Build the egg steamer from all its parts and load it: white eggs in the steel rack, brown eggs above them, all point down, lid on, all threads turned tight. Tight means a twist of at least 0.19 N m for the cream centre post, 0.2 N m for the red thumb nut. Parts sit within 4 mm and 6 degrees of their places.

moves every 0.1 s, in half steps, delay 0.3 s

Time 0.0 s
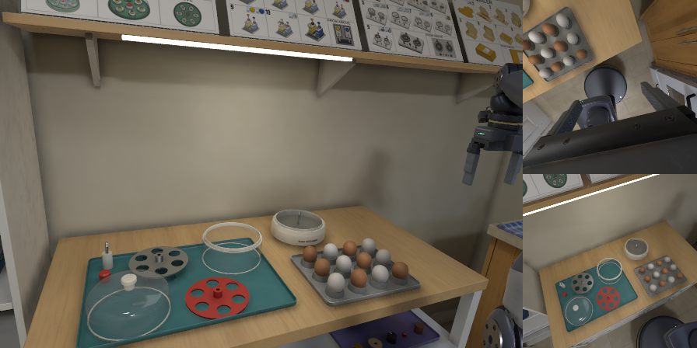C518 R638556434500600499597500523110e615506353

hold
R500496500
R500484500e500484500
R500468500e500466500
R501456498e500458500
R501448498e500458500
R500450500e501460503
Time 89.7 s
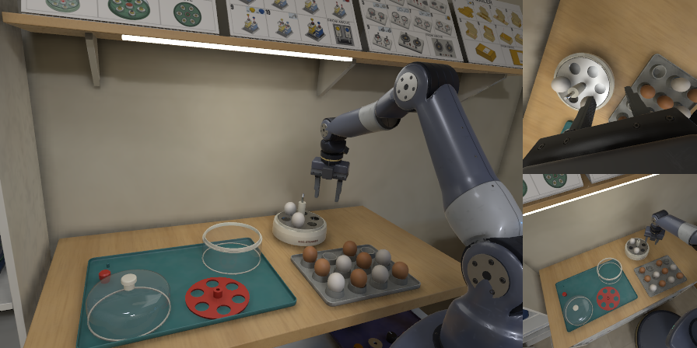C518 R562599499504599511594500466055e585503421

R579536432492476502500
R578534434493476500500
R577536436494478499500
R577538436494478499500
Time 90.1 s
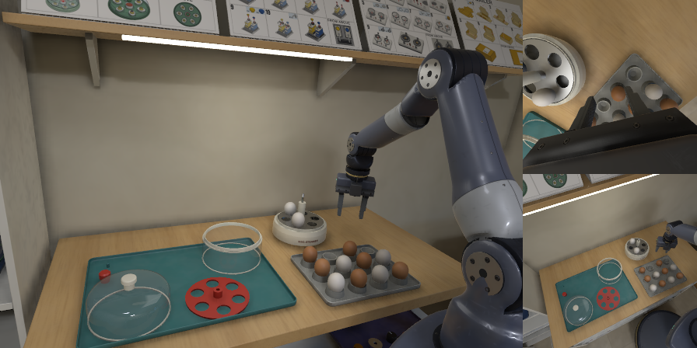C518 R579606485501600507598500483055e593497415

R566538446493480500500
R550538457496484500500
R529530473497490498500
hold
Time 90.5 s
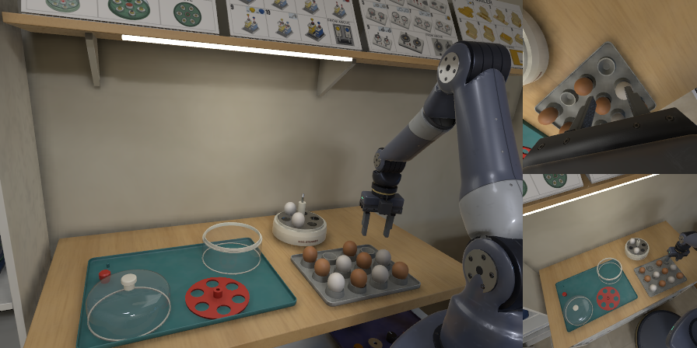C518 R595615471500600502600500500055e600493412

R503502499
hold
hold
R499512497
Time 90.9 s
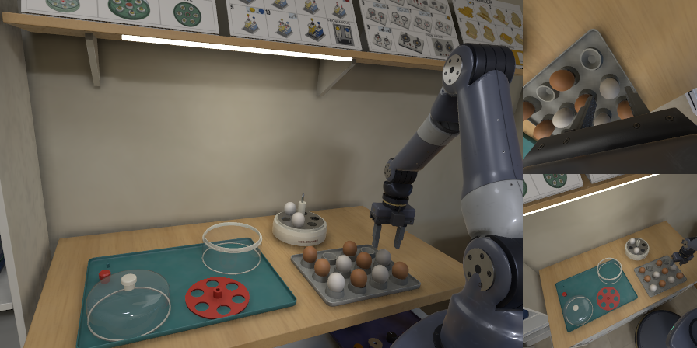C518 R600619466500600500600500506055e603494413

R498532499
R500544500
R500542500
R501528498
hold
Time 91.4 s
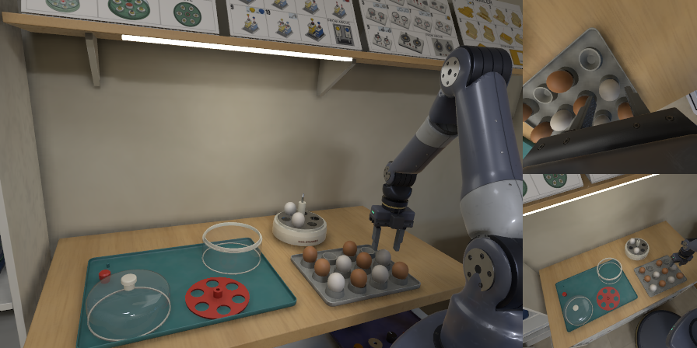C518 R600623466500600500600500506055e603496416

R501502498
R501500498500500500482
hold
hold
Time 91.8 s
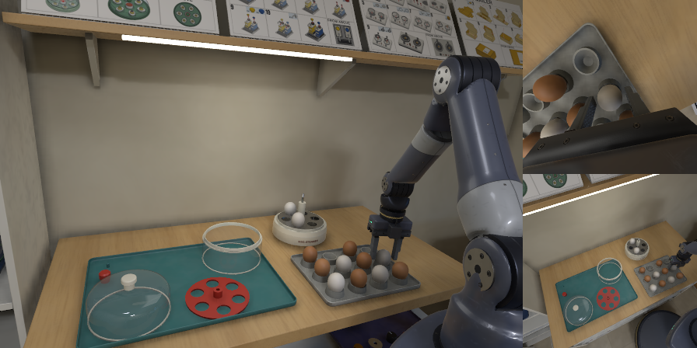C518 R600629466500600500600500506055e603499420

hold
hold
hold
R498464499502500501496
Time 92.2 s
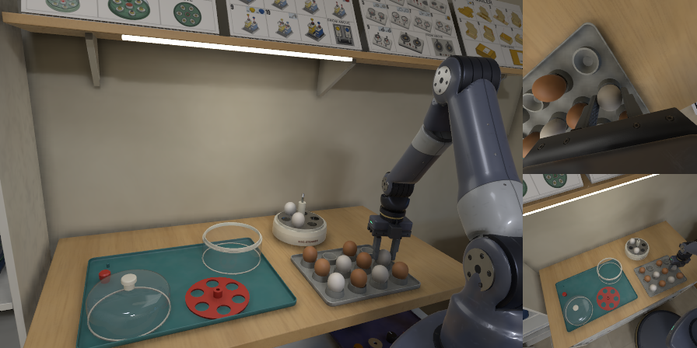C518 R600629466500600500600500506041e603499420

R494432503
R469426517500498500500
R444438532
R423448545500496500500
R416462549499494502500
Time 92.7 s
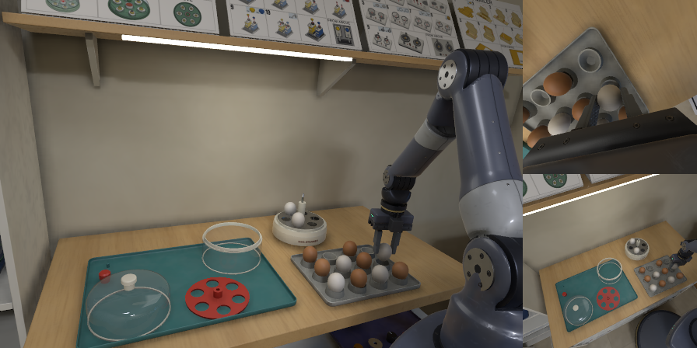C518 R600622467500600501600500506041e603495415

R415470550499494502500
R415468550500494500500
R416468549500494500500
R416468549502494501500
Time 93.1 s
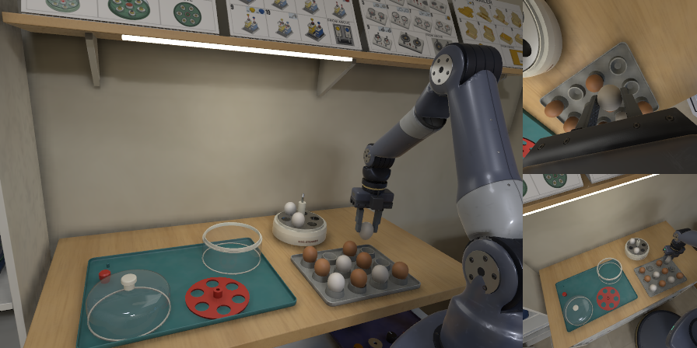C518 R584611476500600500600500509041e596495414

R414468552501494503500
R414466552
R415468550500496500500
R416468549502494501500
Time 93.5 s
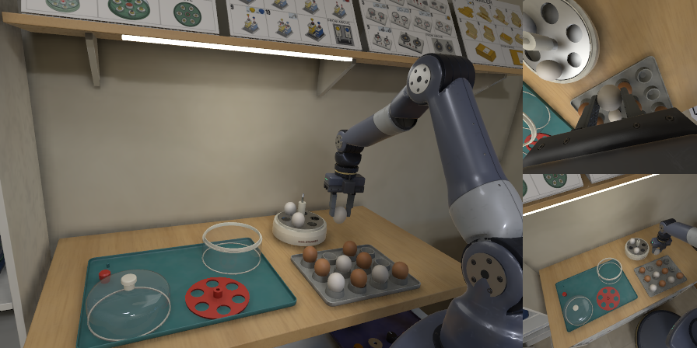C518 R566604487501600500599499513041e588500419

R415468550502494501500
R418472550502494501500
R426492545500494500500
R439518537
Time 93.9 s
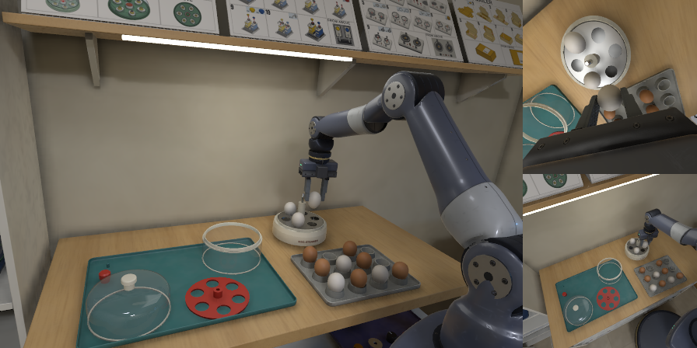C518 R547598498500600500599500517041e579509425

R465550521502498501500
R489572507
R502572501
R503562499
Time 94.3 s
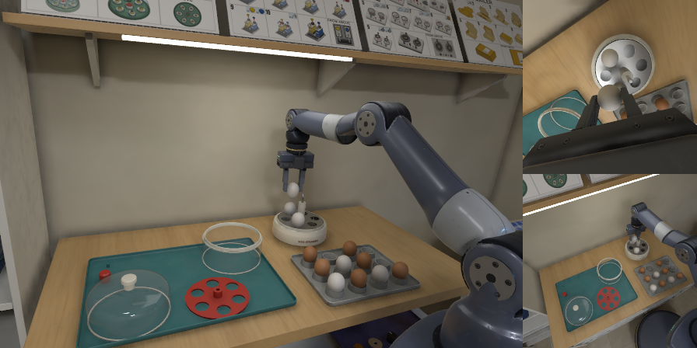C518 R531597508501600499598499521041e569527434

R503534499
hold
hold
R501498498
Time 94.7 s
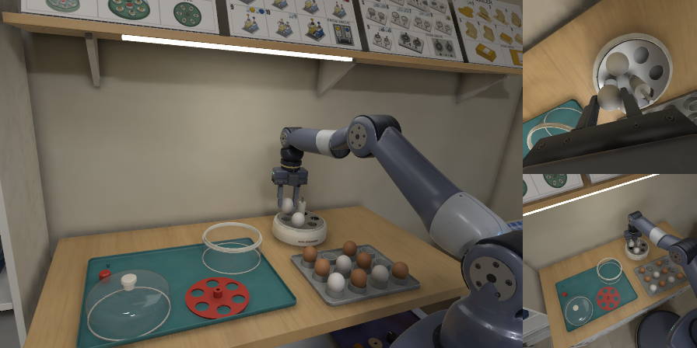C518 R529612509500600500598500521041e568532436

hold
R504502498
R505508499
R504516500
R503522499
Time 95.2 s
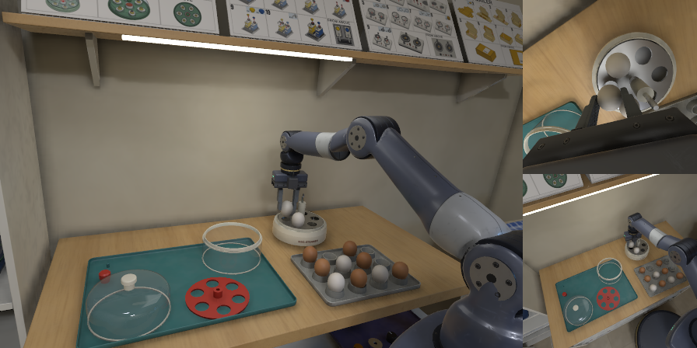C518 R529613509500600500598500521041e568533436

R501520498
R501512498
R501506498
hold
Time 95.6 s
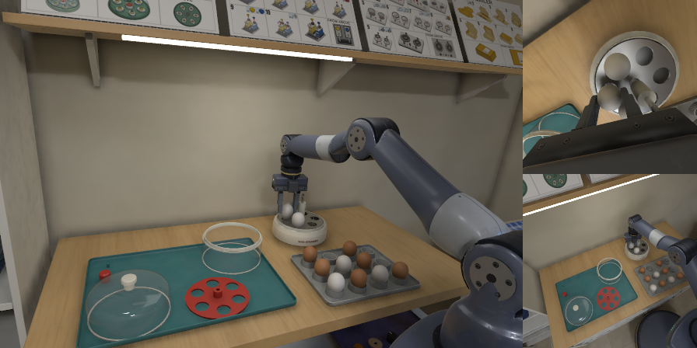C518 R530617509500600500598500521041e568534437

hold
hold
R501498498500500500510
R501498498500500500507
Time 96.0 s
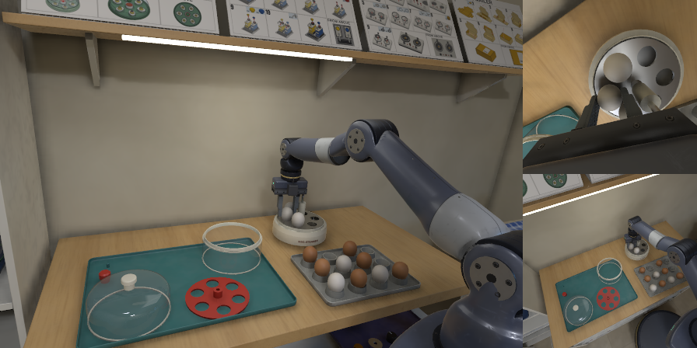C518 R530619509500600500598500521041e567535437

hold
hold
R503478499
R503444499
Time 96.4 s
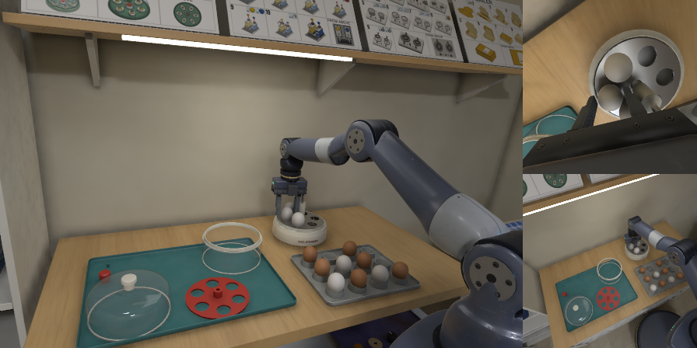C518 R529619509500600500598499521048e567535437

R507416492
R513404482500498500500
R526428464502496501507
R542480439502494501500
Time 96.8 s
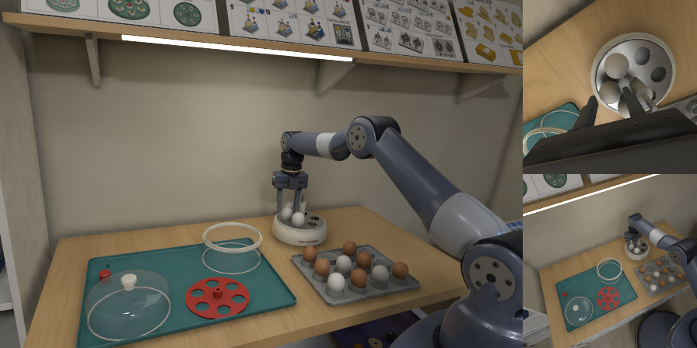C518 R530611509500600500598500521048e568533436

R555514421502492501500
R559526414502492501500
R560528412502492501500
R562532409502492501500
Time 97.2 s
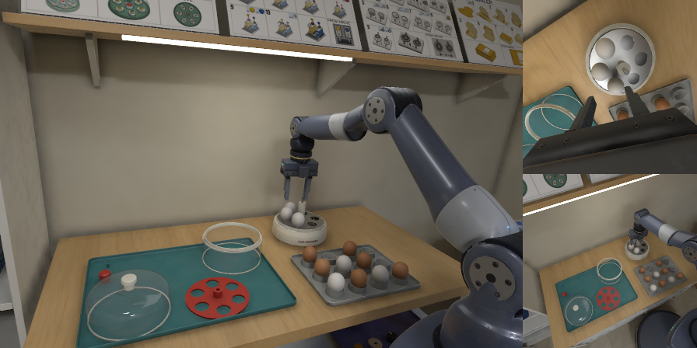C518 R536601499500600501597500525055e573516428

R562532409503492499500
R562530409503490499500
R562530409502490501500
R560530412502492501500
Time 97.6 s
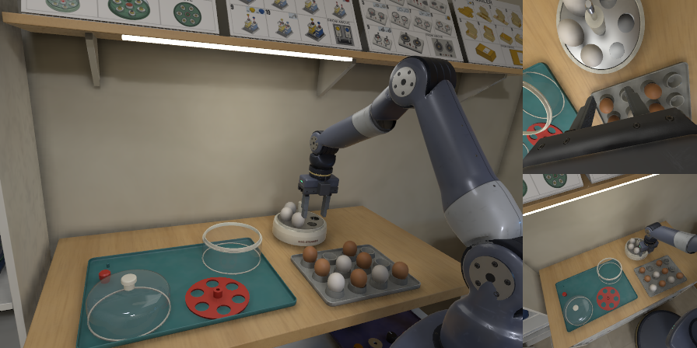C518 R549607481498600504595500530055e580501417

R556532419502492501500
R546536437502494501500
R530534457
R514518480
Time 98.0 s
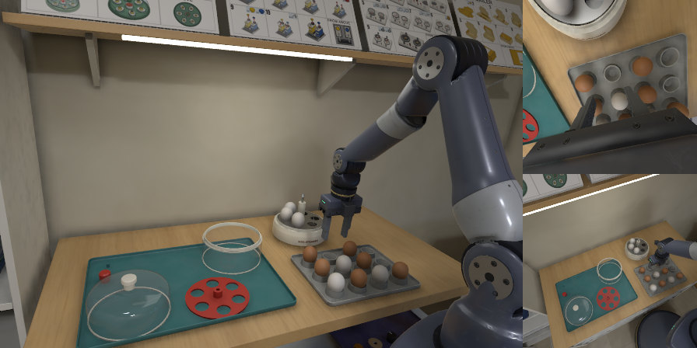C518 R562614461498600506593500537055e586493407

hold
hold
hold
R500500500500498500500
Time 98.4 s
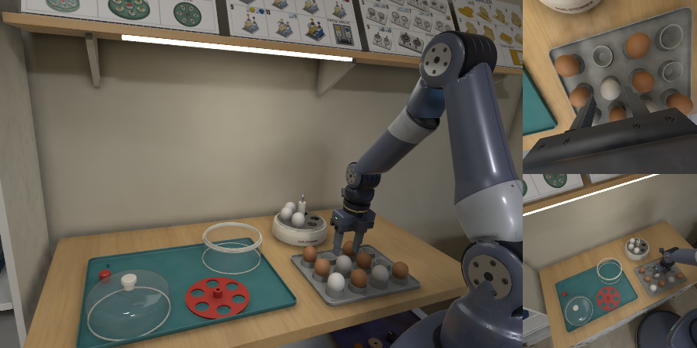C518 R568619454497600507592500539055e589491405

hold
R501516498
R501536498
R500544500
R500540500
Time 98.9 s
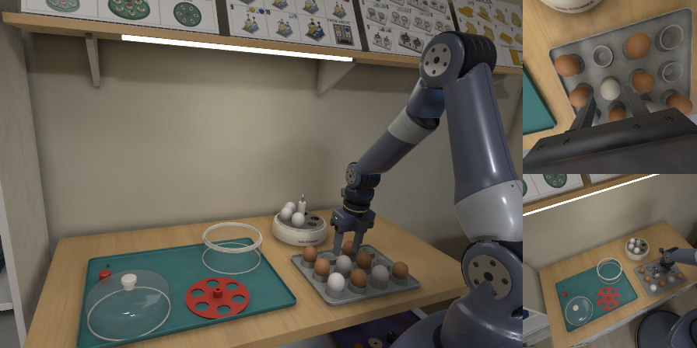C518 R568619454497600506592500540055e589491405

R501526498
R501510498
hold
R501498498500500500482
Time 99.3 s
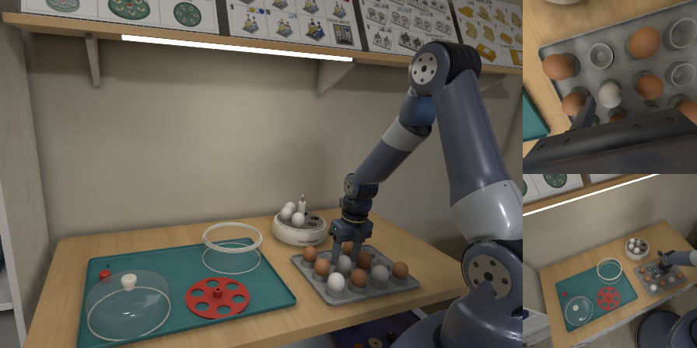C518 R568628454497600506592500540055e586495411

hold
hold
hold
hold
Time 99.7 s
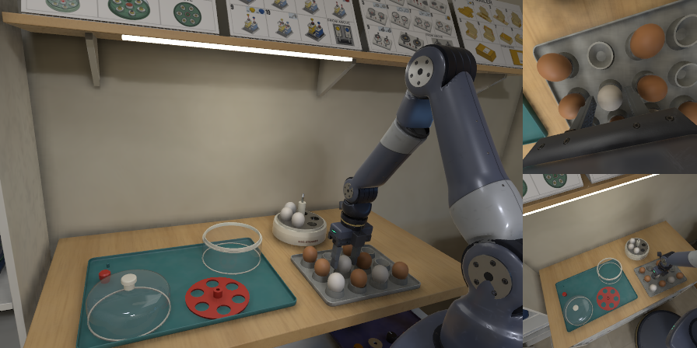C518 R568629454497600506592500540051e586496412

R500500500500500500494
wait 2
R499464506500498500500
R496430519500496500500
R489418542500488500500
R481428568500482500500
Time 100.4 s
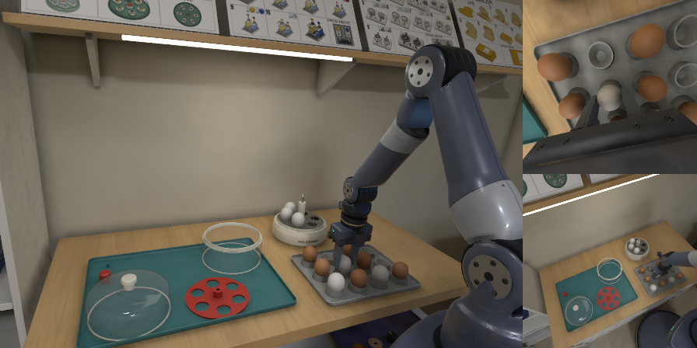C518 R568629454497600506592500540042e585496412

R477442584500478500500
R474452593500474500500
R473458595500472500500
R471458599502472501500
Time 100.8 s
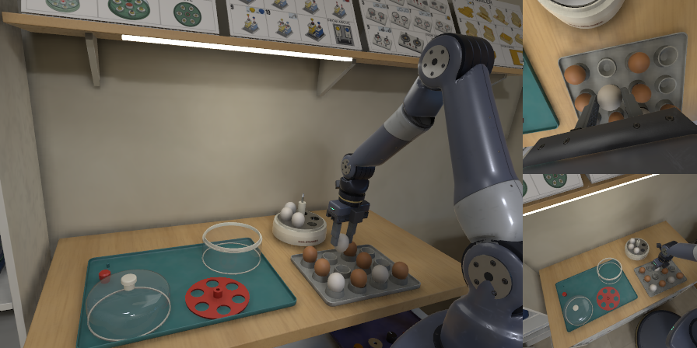C518 R565614463497600506588500547042e588492407

R472458600502474501500
R473460598502474501500
R474460593503474499500
R474458593503474499500
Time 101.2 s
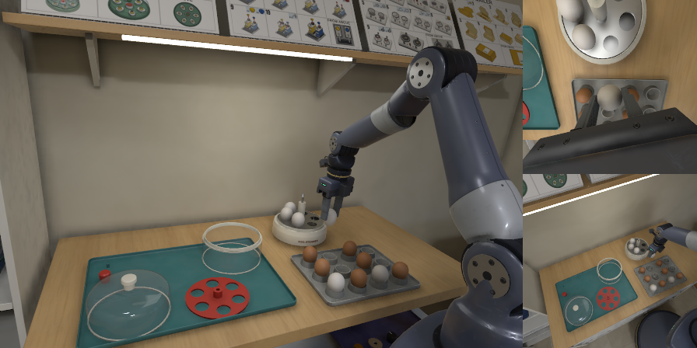C518 R559604484495600505577500564042e587498415

R472460592500474500500
R475466587500476500500
R476490581502478501500
R480520570502482501500
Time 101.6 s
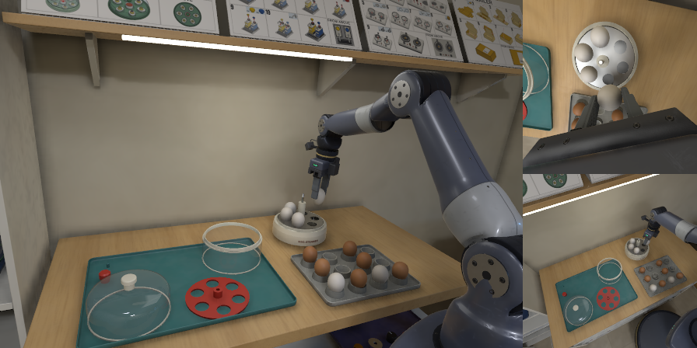C518 R552596505495600504563500578042e583509427

R486552548502486501500
R495574520
R500578504
R500570500
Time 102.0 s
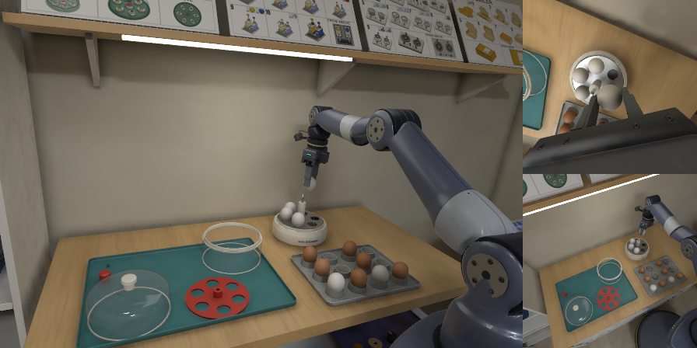C518 R547594522494600502549501587042e579532441

R500548500
R500520500
hold
hold
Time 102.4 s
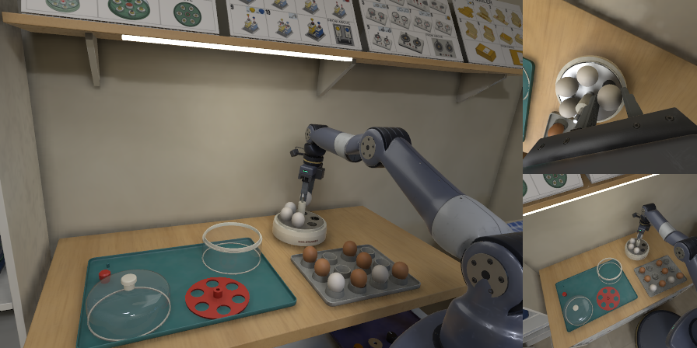C518 R546610525494600503546500589042e578540444

R500498496
R499504495
R497510494
R496518495
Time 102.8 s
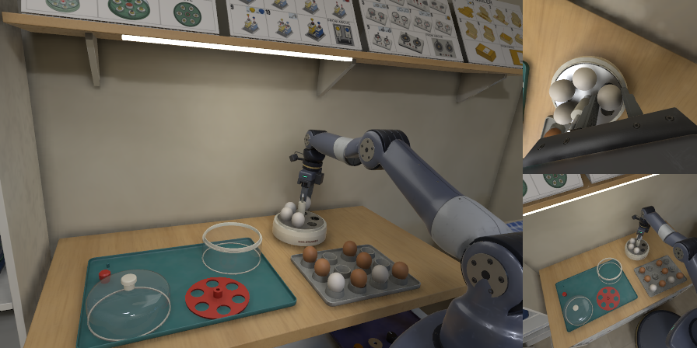C518 R546613525494600503546500589042e578541444

R499520497
R501518498
R501510498
R501504498
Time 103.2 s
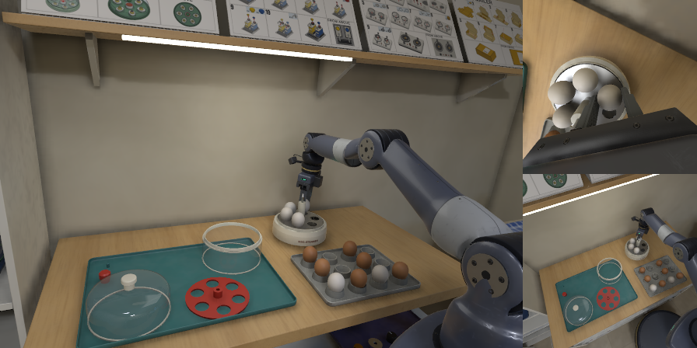C518 R546616524494600503546500589042e578541444

hold
hold
R499500497500500500510
R499500497500500500505
hold
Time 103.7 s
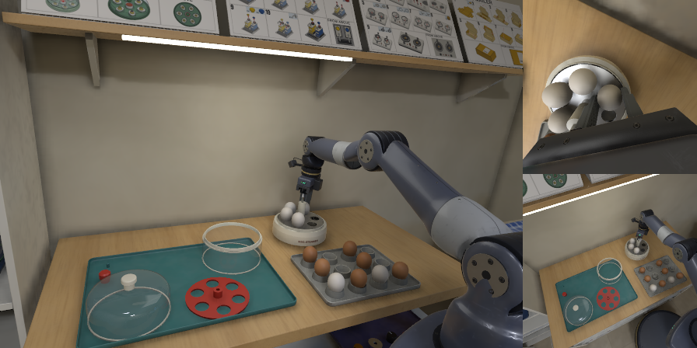C518 R546618524494600503547500589042e578542444

hold
R501492498
R501462498
R501426498
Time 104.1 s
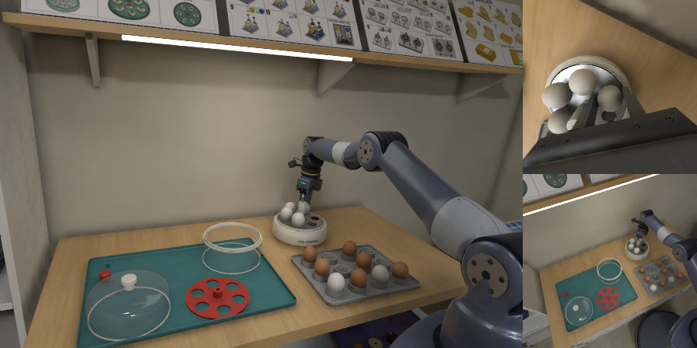C518 R546619524494600503546500589047e577542444

R500400496
R502398492500500500508
R505416468500502500500
R510442439498506499500
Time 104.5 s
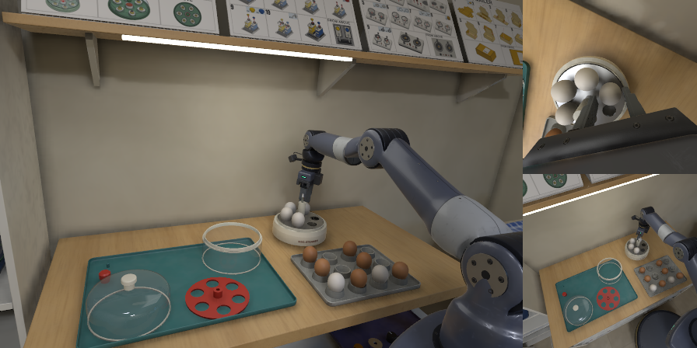C518 R546611525494600503546500589047e578539444

R512476415498508499500
R513512406499510497500
R515528395499512497500
R515534382498512499500
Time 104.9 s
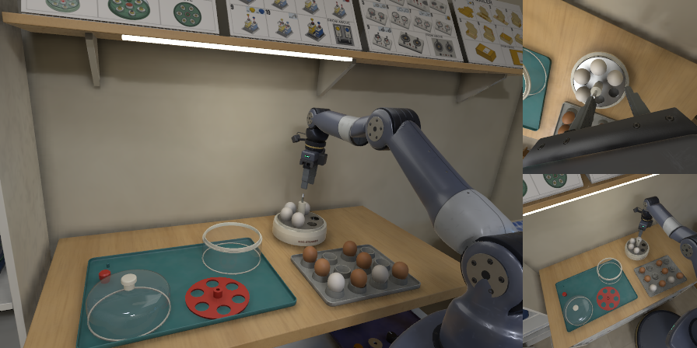C518 R546593518494600503548500588055e579524437

R516534377497512498500
R518536374497512498500
R518536377497512498500
R518536377497512498500
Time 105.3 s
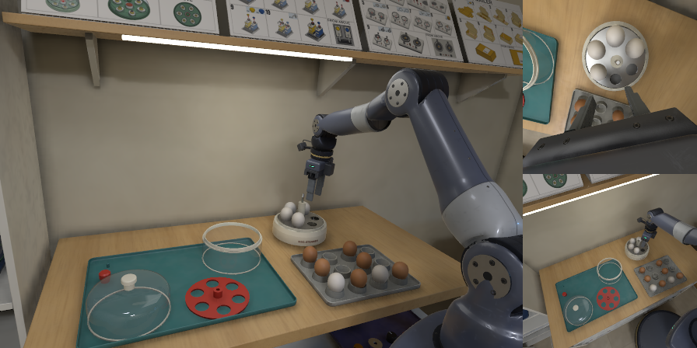C518 R549598496496600504555499583055e582505422

R517536376497512498500
R517536376497514498500
R517534378497512498500
R516534380497512498500
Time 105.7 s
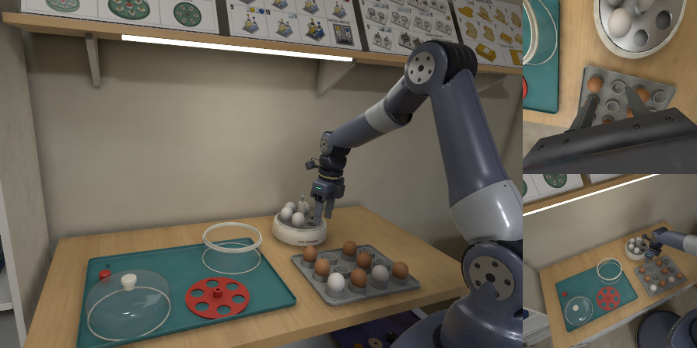C518 R553606469497600502563500578055e584494408

R515536395497510498500
R511538425498508499500
R506530457
R503514483498502499500
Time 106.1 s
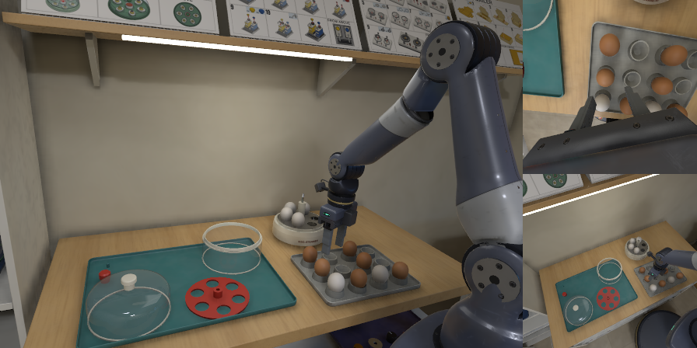C518 R556613442499600501570500571055e585488397

R502502497
hold
hold
hold
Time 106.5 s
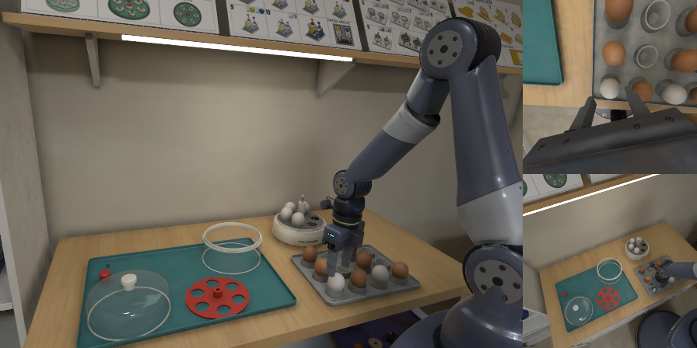C518 R558619431500600500573500568055e583488395

hold
R502500501
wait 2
R500520500
R500540500
R500546500
R502538501
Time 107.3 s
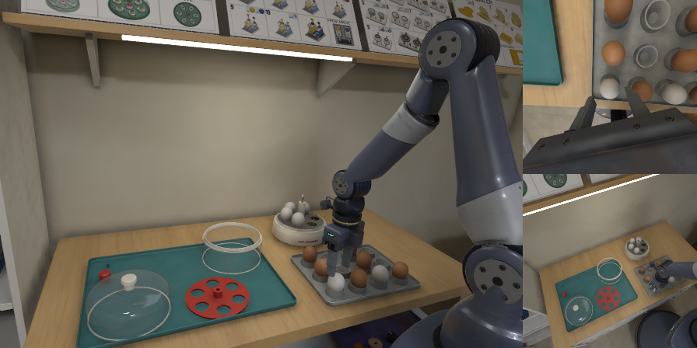C518 R558619431500600500573500568055e583488395

R502522501
hold
R501500498
R501500498500500500482
